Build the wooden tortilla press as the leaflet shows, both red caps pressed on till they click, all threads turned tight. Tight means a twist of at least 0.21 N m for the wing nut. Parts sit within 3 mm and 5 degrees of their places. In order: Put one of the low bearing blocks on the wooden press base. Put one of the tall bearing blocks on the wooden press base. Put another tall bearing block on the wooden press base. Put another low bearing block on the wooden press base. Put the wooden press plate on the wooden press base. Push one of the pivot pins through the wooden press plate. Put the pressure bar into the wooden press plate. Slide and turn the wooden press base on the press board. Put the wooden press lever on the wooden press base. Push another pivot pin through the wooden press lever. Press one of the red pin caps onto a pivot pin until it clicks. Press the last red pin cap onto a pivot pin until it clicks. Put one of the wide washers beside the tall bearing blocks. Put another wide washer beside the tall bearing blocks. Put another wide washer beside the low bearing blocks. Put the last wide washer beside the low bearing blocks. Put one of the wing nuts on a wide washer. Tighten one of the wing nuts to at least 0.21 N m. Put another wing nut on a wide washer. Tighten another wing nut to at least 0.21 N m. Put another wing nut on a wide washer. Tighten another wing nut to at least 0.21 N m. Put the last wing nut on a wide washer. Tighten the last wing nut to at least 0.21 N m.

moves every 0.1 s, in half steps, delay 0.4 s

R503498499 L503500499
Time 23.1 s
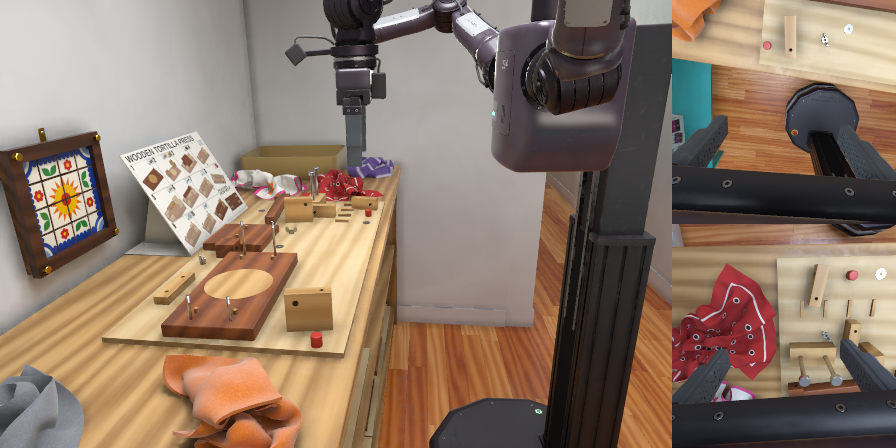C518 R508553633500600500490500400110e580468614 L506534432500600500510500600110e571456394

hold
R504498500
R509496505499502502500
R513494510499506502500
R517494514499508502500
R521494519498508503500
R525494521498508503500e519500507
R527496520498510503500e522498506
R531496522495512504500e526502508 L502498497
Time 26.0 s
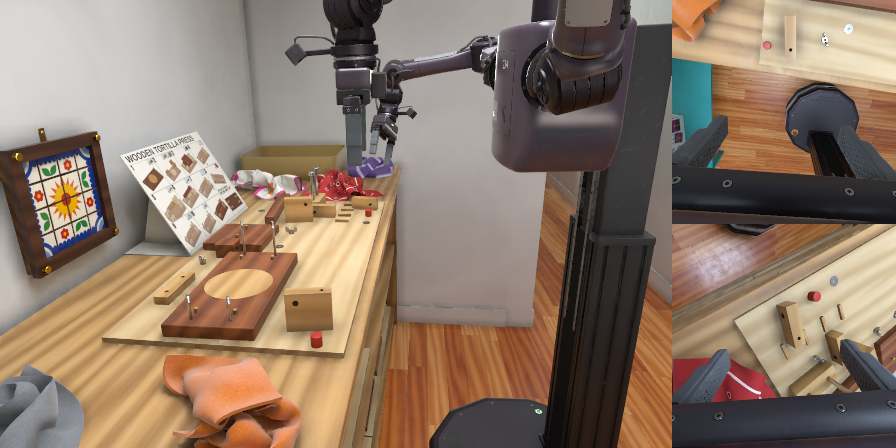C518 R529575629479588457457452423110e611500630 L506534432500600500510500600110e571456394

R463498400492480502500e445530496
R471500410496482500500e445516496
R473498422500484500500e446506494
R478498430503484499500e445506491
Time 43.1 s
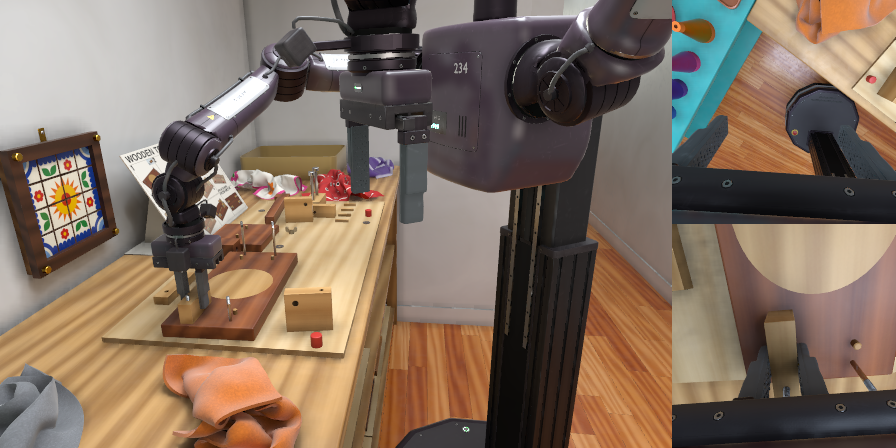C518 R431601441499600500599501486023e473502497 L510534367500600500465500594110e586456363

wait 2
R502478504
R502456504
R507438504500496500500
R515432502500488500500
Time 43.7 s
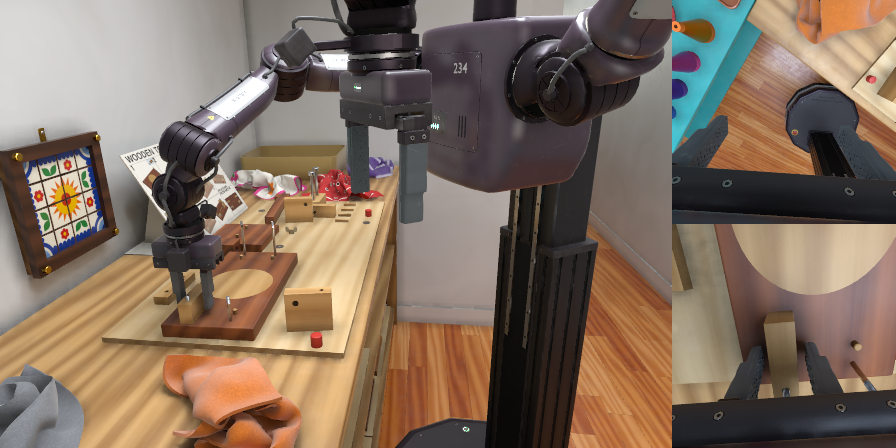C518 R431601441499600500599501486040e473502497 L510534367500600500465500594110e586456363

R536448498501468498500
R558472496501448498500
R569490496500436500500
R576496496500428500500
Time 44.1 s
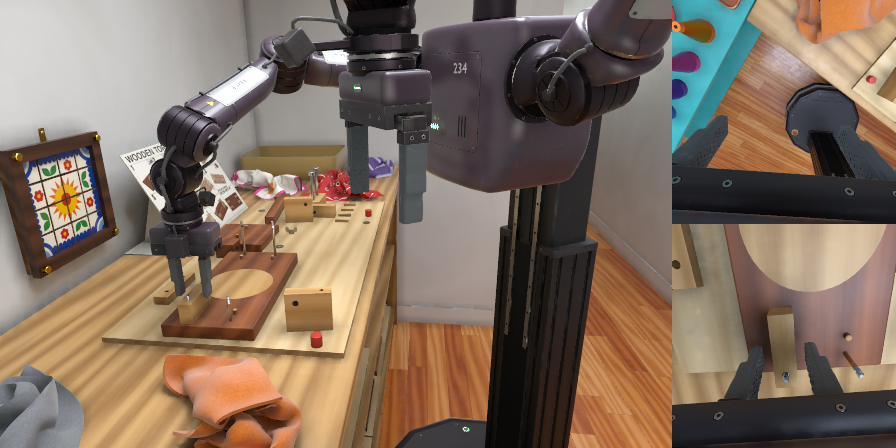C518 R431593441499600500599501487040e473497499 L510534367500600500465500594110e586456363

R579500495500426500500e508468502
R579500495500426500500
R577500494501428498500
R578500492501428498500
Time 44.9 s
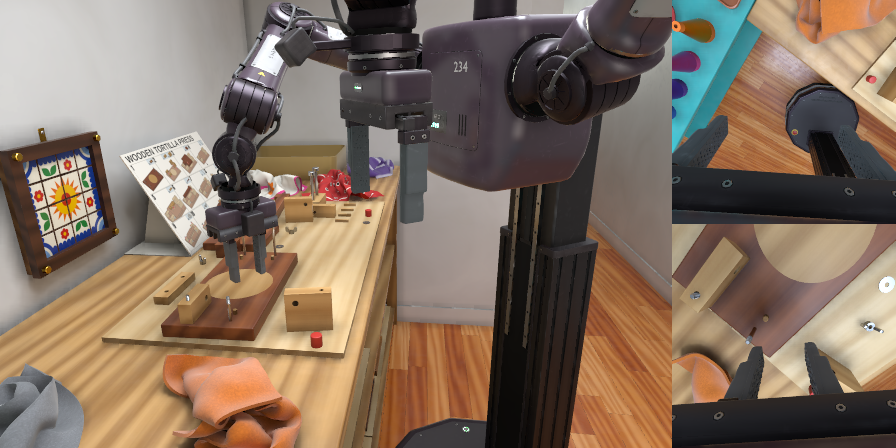C518 R459586438499600500570500571040e475483504 L510534367500600500465500594110e586456363

R550500497501456498500
R532500497501472498500
R513498501500486500500
hold
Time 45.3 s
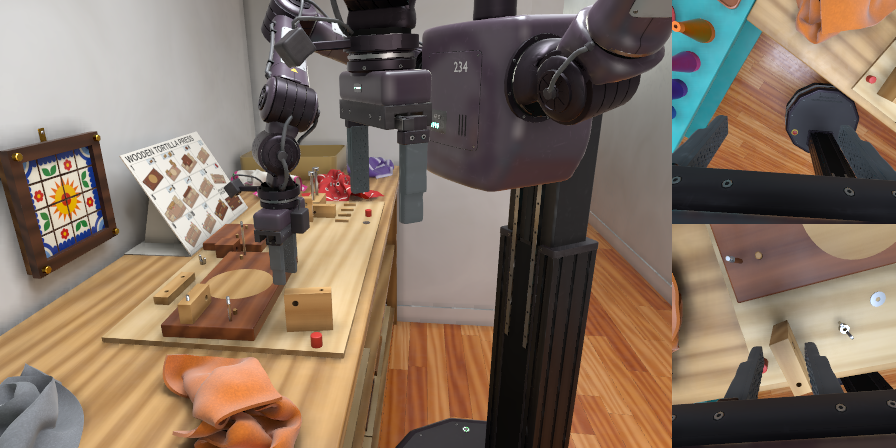C518 R475586436500600500522500597040e478478501 L510534367500600500465500594110e586455363

hold
hold
R502514501
R501530503
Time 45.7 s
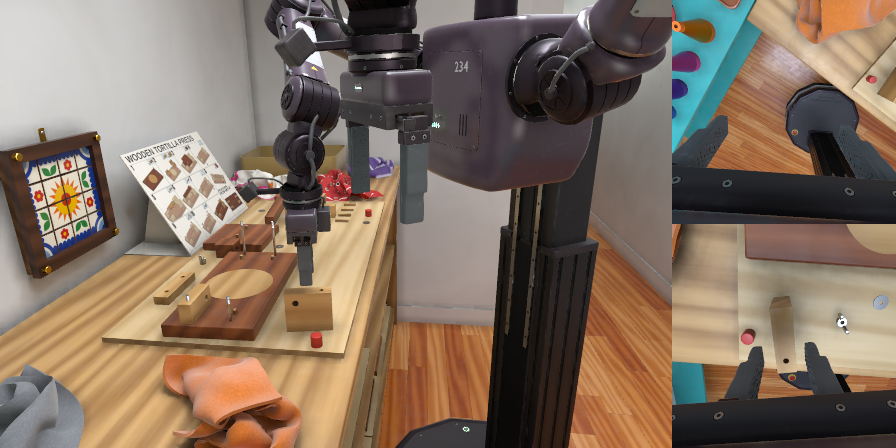C518 R483586435500600501499499600040e480476499 L510534367500600500465500594110e586455363

R501544503
R500548504
R500538504
R501524503
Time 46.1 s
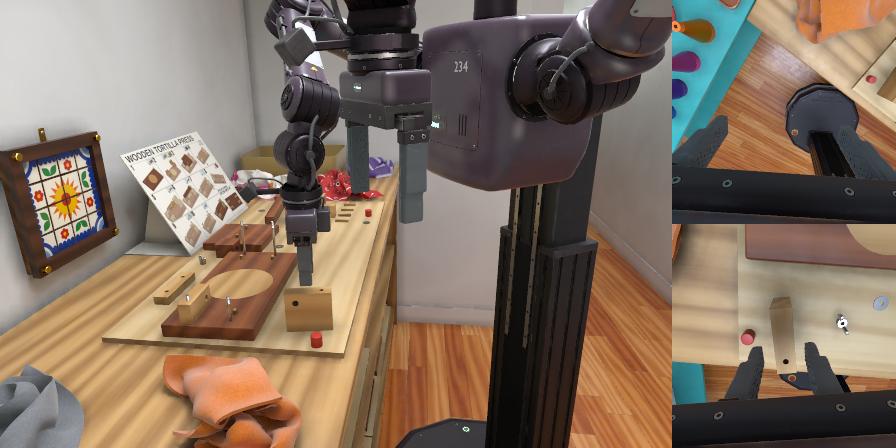C518 R483587435500600500498500600040e479476498 L510534367500600500465500594110e586455363

R502512504
hold
hold
R502498501498500499460
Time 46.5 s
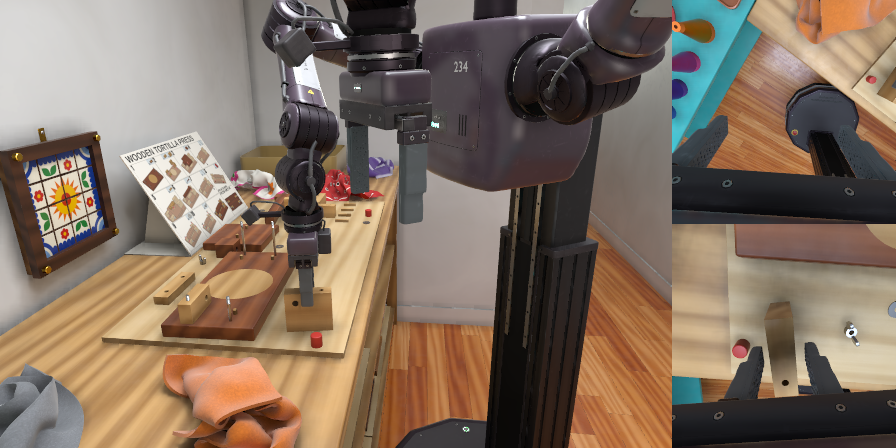C518 R483597435500600501498499600040e478482496 L510534367500600500465500594110e586455363

hold
R501500503
hold
hold
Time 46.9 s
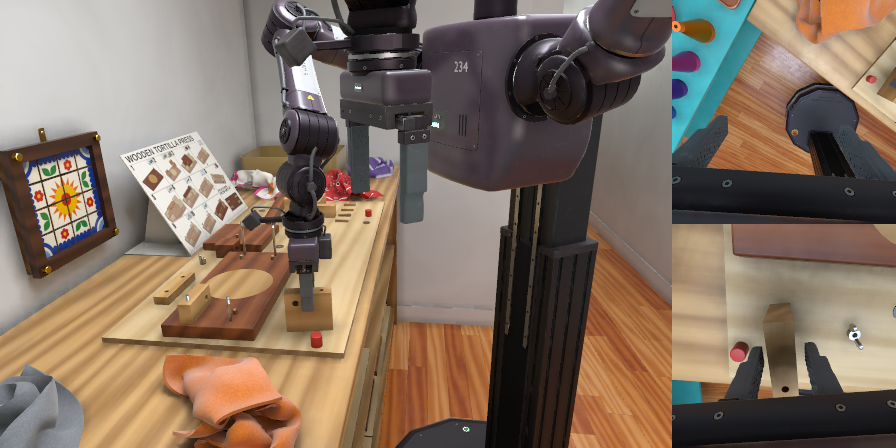C518 R483599436500600500498500600040e478484495 L510534367500600500465500594110e586455363

hold
hold
hold
hold
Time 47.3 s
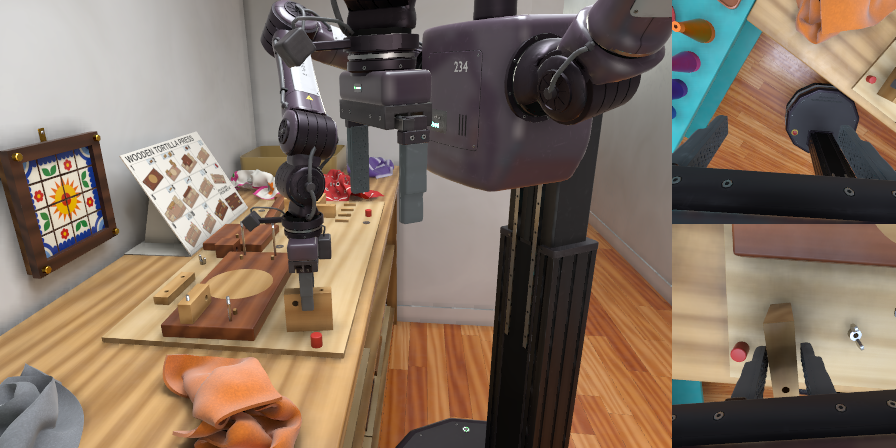C518 R483599435500600500498500600025e477484496 L510534367500600500465500594110e586455363

hold
R501480503e508482498
R501458503e510468506
R498434508500496500500e509460521
R492418518500490500500
R478412538500478500500
R468416555500468500500
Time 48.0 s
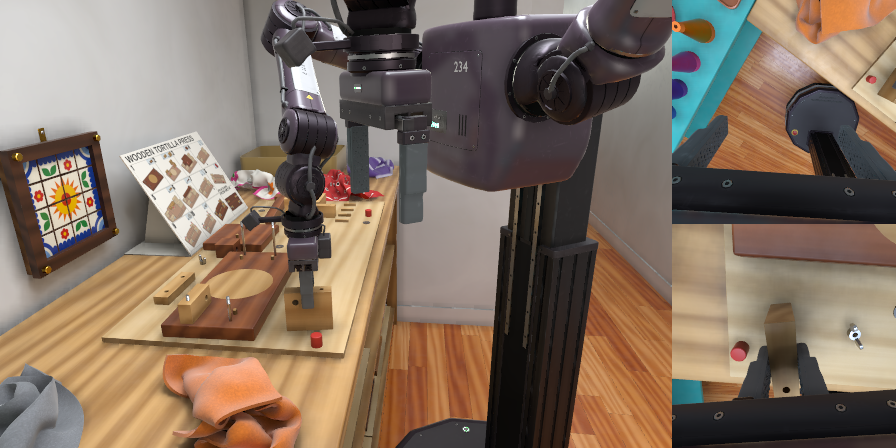C518 R483597435500600500498500600024e478482496 L510534367500600500465500594110e586456363

R460422565500464500500
R457430570500460500500
R454446575502456501500
R451462580502452501500e504496574
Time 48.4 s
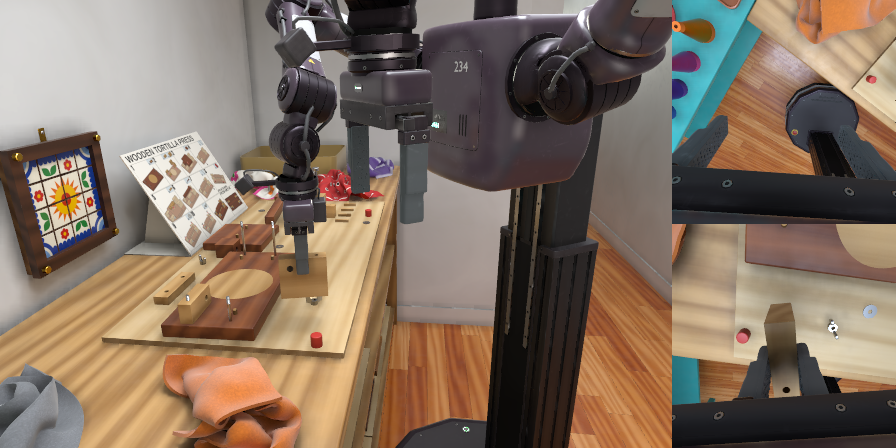C518 R481583438500600500492500600024e480471504 L510534367500600500465500594110e586455363

R446478586501448498500e487526583
R442492593501444498500e483540585
R440500597500444500500e492536578
R441502598501444503500e500532572
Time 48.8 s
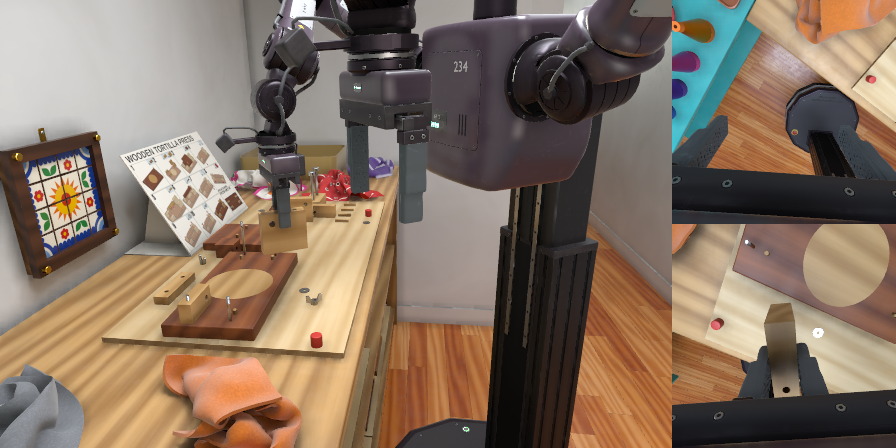C518 R470566454500600500460500592024e484461521 L510534367500600500465500594110e586455363

R442504596502442501500e507524560
R444510593502442501500e510518547
R447514585500446500500e504526541
R452518576500452500500
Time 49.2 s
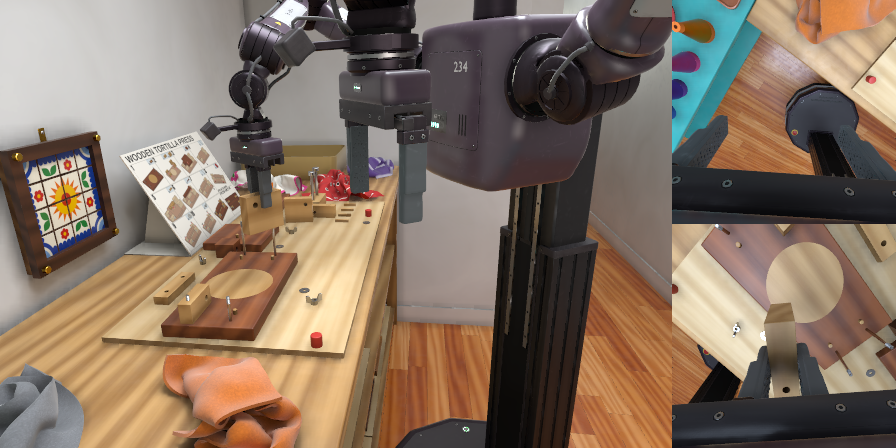C518 R458564474501600499427501568024e483468540 L510534367500600500465500594110e586455363

R464516558502466501500
R479508536501478503500e500512512
R493502517e498512508
hold
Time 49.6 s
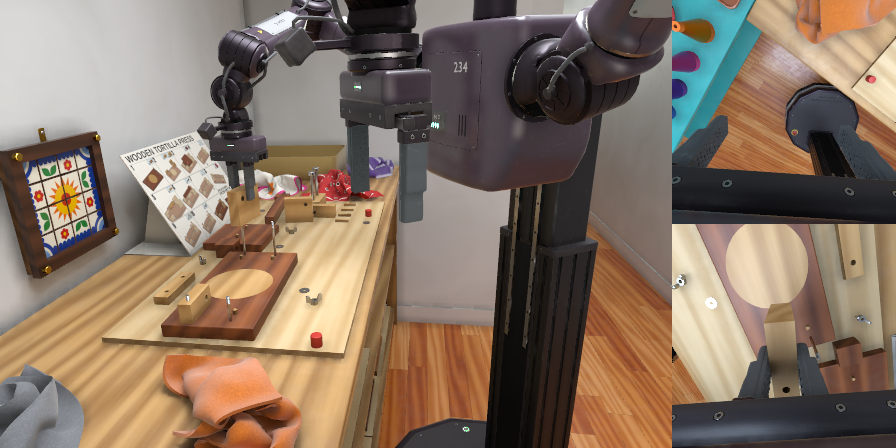C518 R445566494500600500405501532024e484473553 L510534367500600500465500594110e586456363

R503496499500500500500
hold
hold
R501502498
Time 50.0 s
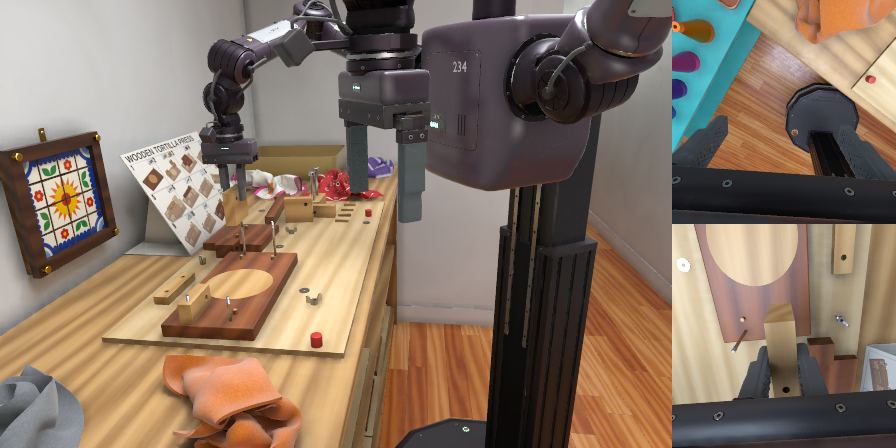C518 R439569503500600500401500514024e485476558 L510534367500600500465500594110e586456363

R501506498502500501500
R501508498
R503508499
R504508500
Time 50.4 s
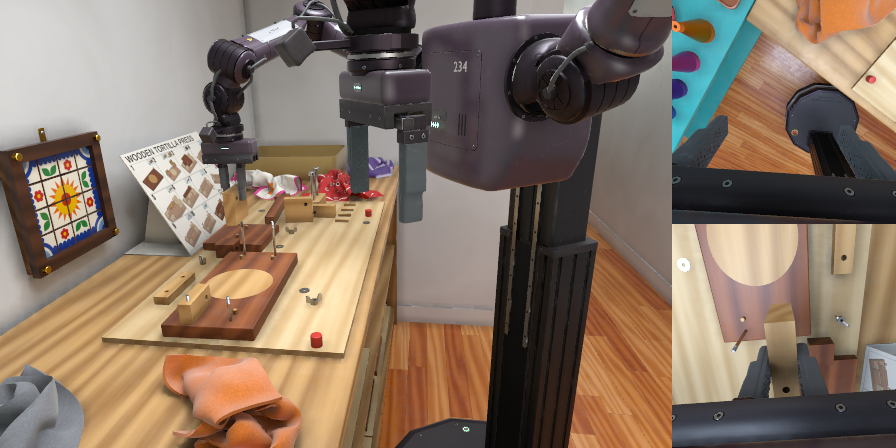C518 R439569503500600500401500514024e485476557 L510534367500600500465500594110e586455363

R503508502
R502508501
R502508501e492514498
hold
